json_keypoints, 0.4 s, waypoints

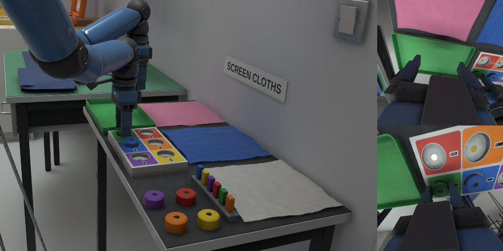R 405 219 42, 0 0 -100, 1 -100 0, 42. L 492 407 130, 0 0 -100, 0 -100 0, 94. Base. Camera 127 -882 472, 38 86 -34, 92 -38 7
{"right": {"points": [404.4, 219.1, 162.3, 404.1, 250.1, 42.2, 405.0, 187.6, 42.4]}, "left": {"points": [491.9, 406.9, 249.9, 491.8, 349.9, 130.0, 491.8, 463.9, 129.9]}, "base": [0.0, 0.0, 0.000]}

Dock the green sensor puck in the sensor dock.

{"right": {"points": [404.7, 217.9, 155.4, 404.7, 244.1, 35.4, 404.7, 191.7, 35.4]}, "left": {"points": [491.4, 406.7, 250.0, 491.4, 349.8, 130.0, 491.4, 463.8, 130.0]}}
